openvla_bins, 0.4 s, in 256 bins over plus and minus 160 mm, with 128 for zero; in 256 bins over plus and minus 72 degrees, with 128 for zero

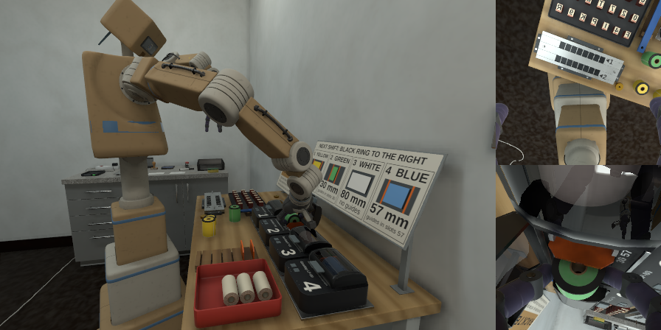R 151 178 736, 4 60 80, -95 26 -15, 41, tips 0 -29 146, 0 28 146. L -163 -168 1039, 0 99 16, 55 14 -83, 126, tips 0 75 146, 0 -74 147. Base. Camera 367, -1 -99 -16

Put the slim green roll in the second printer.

128 129 128 128 128 128 95 128 126 128 128 132 128 128 128 128 128 128 128 255 128 128 128 128 128 128 128 128 128
